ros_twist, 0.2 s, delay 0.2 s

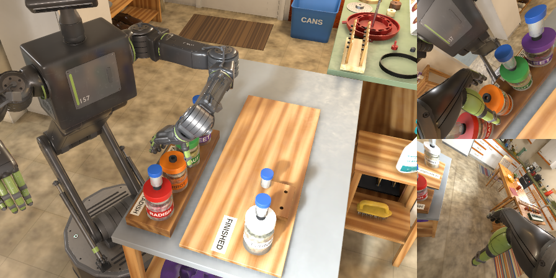R 359 -352 280, 0 0 -100, 100 0 0, 96, tips 15 -12 123, 21 106 124, 4 106 125, -13 107 122, -28 104 102. L 407 62 152, 0 0 -100, 99 17 0, 95, tips 15 8 124, 21 -102 125, 4 -102 125, -12 -102 122, -28 -100 105. Base. Camera 1112 -414 991, -56 48 -68, 65 76 0

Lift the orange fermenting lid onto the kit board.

right_twist: {linear: {x: 0.000, y: 0.000, z: 0.000}, angular: {x: 0.00, y: 0.00, z: 0.00}}
right_gripper: {position: 0.096}
right_thumb: {thumb_x: 0.000, thumb_y: 0.000, thumb_z: 0.000}
right_index: {index_x: 0.000, index_y: 0.000, index_z: 0.000}
right_middle: {middle_x: 0.000, middle_y: 0.000, middle_z: 0.000}
right_ring: {ring_x: 0.000, ring_y: 0.000, ring_z: 0.000}
right_little: {little_x: 0.000, little_y: 0.000, little_z: 0.000}
left_twist: {linear: {x: 0.000, y: -0.002, z: -0.020}, angular: {x: 0.00, y: 0.00, z: 0.00}}
left_gripper: {position: 0.095}
left_thumb: {thumb_x: 0.000, thumb_y: 0.000, thumb_z: 0.000}
left_index: {index_x: 0.000, index_y: 0.000, index_z: 0.000}
left_middle: {middle_x: 0.000, middle_y: 0.000, middle_z: 0.000}
left_ring: {ring_x: 0.000, ring_y: 0.000, ring_z: 0.000}
left_little: {little_x: 0.000, little_y: 0.000, little_z: 0.000}
cmd_vel: {linear: {x: 0.000, y: 0.000}, angular: {z: 0.00}}
